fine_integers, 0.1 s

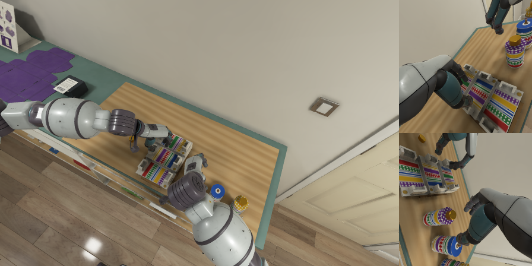R 589 -178 203, 27 -39 -88, 85 53 2, 73, tips 21 11 153, 30 104 155, 5 104 155. L 646 66 161, 0 0 -100, -84 54 0, 46, tips 21 -24 153, 30 -91 155, 6 -91 155. Base. Camera 280 -222 944, 55 16 -82, 42 -90 10
58872,-17773,20283,13045,23468,-3063,7289,2135,1098,15324,3020,10417,15490,532,10436,15471,64600,6607,16146,15073,-27560,76,4613,2128,-2446,15334,3017,-9103,15452,602,-9095,15478,0,0,0

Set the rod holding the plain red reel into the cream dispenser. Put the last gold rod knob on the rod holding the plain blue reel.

58430,-15048,17599,12326,23125,-3569,7290,2126,1051,15328,3018,10397,15489,536,10409,15473,65433,12230,14709,15761,-27213,13,4679,2152,-2425,15369,3013,-9108,15449,604,-9100,15473,2,2,-1
